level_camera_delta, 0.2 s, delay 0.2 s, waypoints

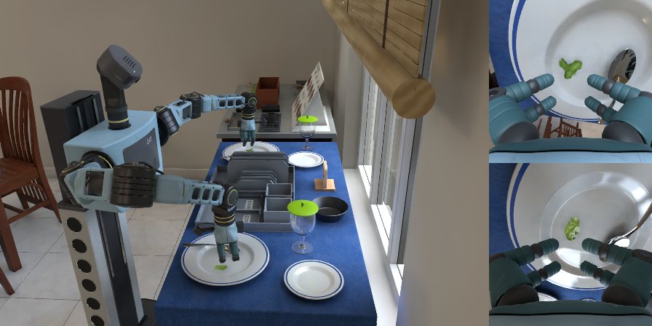R -84 794 1040, 0 100 0, -16 0 99, 27, tips 19 -21 109, 19 22 109, -19 22 109, -19 -22 109. L -21 791 1914, -7 100 -1, 16 0 -99, 40, tips 19 28 112, 19 -28 113, -19 -28 113, -19 29 113. Base. Camera 1591, -2 42 91, 100 4 0

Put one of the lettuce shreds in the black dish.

R500525500500500500499t500500500i500500500m500500500r500500500 L501522500500501500501t500500500i500499500m500499500r500500500 B500500500
